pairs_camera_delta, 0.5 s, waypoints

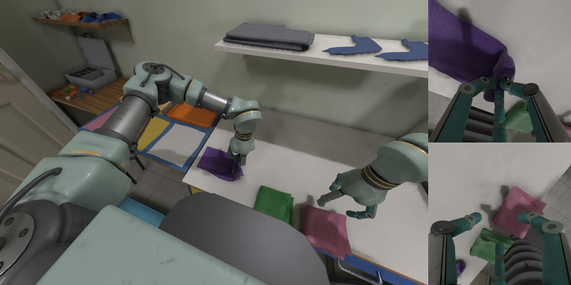R 384 186 452, 0 66 75, -38 69 -61, 72, tips 0 -44 146, 38 22 147, -38 22 147. L 107 76 609, 3 67 74, 79 -47 39, 5, tips 0 9 146, 10 -7 146, -9 -6 146. Base. Head 22 48. Camera 1322, 0 -67 -75

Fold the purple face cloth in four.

R: position x=-1 y=+0 z=+0 rotation rx=+0.1 ry=+0.0 rz=+0.0 grip=+1 thumb thumb_x=+0 thumb_y=+0 thumb_z=+0 index index_x=+1 index_y=+0 index_z=+0 middle middle_x=+0 middle_y=+0 middle_z=+0 | L: position x=-38 y=-19 z=+2 rotation rx=-4.0 ry=+6.7 rz=-6.0 grip=+10 thumb thumb_x=+0 thumb_y=-20 thumb_z=-12 index index_x=-25 index_y=+16 index_z=-19 middle middle_x=+25 middle_y=+15 middle_z=-19 | base forward=+0 left=+0 turn_left=+0.0 | head pan=-0.1 tilt=+0.0
